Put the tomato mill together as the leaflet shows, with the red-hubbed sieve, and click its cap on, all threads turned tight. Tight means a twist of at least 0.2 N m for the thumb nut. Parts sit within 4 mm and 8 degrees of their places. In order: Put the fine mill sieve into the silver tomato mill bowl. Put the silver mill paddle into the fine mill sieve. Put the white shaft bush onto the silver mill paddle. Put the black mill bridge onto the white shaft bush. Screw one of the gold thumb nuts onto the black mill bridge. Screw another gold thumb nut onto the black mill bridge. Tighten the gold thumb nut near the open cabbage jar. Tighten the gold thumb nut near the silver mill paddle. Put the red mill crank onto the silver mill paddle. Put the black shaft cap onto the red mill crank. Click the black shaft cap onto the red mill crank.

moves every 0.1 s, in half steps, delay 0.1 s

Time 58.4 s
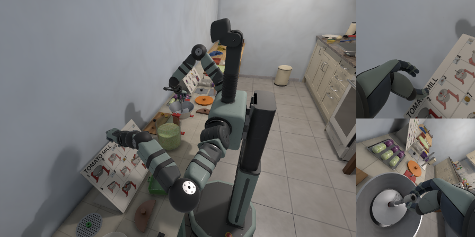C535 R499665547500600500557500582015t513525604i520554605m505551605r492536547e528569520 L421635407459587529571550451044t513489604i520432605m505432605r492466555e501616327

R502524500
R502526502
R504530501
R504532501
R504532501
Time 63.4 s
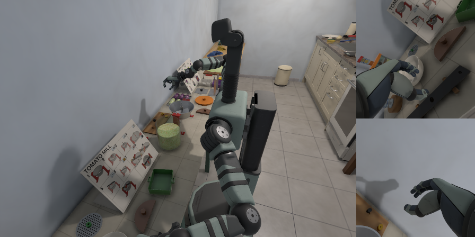C535 R473634551454588509414453518029t513518604i520560606m506560605r492534555e583601562 L464697314497600501594503465045t513490604i520432605m505432605r492466555e548646323

R491484504504470507500e511558514 L517538462
R495490503501482506500e505528505 L507528484499498496500
Re502510502 L502514498
R502498500500498500500
hold
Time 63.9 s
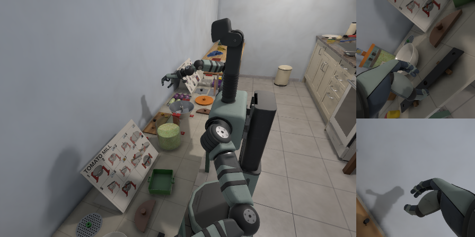C535 R472632551450587504414450507029t513518604i520560606m506560605r492534555e585609564 L465702311500600500594500466045t513490604i520432605m505432605r492466555e546645322

hold
R502500502 L495510497498502502500
L489522494
L487530494500502500500
L487530496500504500500
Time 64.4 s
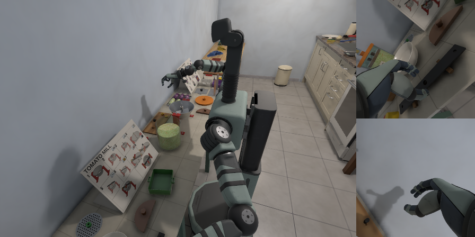C535 R472632551451587504413450507029t513518604i520560606m506560605r492534555e585609564 L463707310500600500593500464045t513490604i520432605m505432605r492466555e544646322

L493528497
L500522500
L502514502
L502508500
L502504500
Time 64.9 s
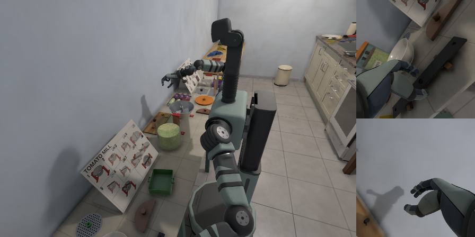C535 R472632551451587504413450507029t513518604i520560606m506560605r492534555e585609564 L462712310500600500593500463045t513490604i520432605m505432605r492466555e542647322

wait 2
Lt500498500i500502500m500501500
Lt500495500i500505500m500505500
hold
Lt500495500i500505500m500505500
Lt500496500i500504500m500505500
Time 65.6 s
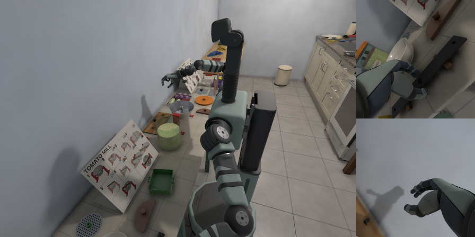C535 R472632551451587504413451507029t513518604i520560606m506560605r492534555e585609564 L462712310500600500593500463036t513485604i520437605m505436605r492466555e542647322

Lt500496500i500504500m500505500
Lt500496500i500504500m500505500
Li500504500m500505500
Lt500496500i500504500m500505500
Lt500501500i500504500m500500501
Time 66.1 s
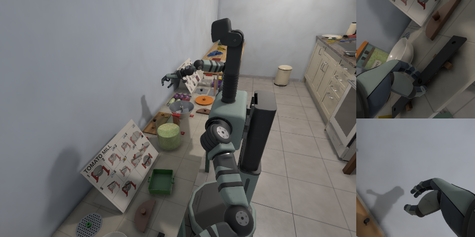C535 R472632551451587504413451507029t513518604i520560606m506560605r492534555e585609564 L462712310500600500593500463026t513481604i520442605m505442605r492466555e542647322

Lt500499500i501500500m500501500
Lt500493499i500502500m500503499
Lt501486497i499504499m500506498r500500497
Lt501483496i499507498m500507497
Lt501485496
